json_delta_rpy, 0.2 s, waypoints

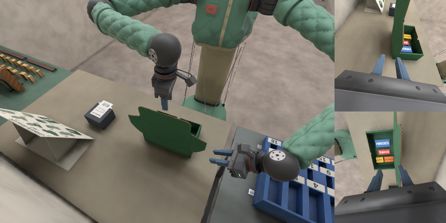R 826 -3 339, -1 -1 -100, 98 18 -1, 44. L 884 220 190, -5 -82 -58, -99 10 -6, 30. Base. Camera 1186 187 781, -56 -30 -77, -43 90 -3

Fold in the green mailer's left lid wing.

{"right": {"position": {"x": 30.4, "y": 5.5, "z": 0.3}, "rotation": {"roll": 0.5, "pitch": 0.9, "yaw": -8.0}}, "left": {"position": {"x": 6.6, "y": -0.8, "z": -10.8}, "rotation": {"roll": -4.5, "pitch": 4.2, "yaw": 5.8}}, "base": {"forward": 0.1, "left": 0.0, "turn_left": 0.0}}
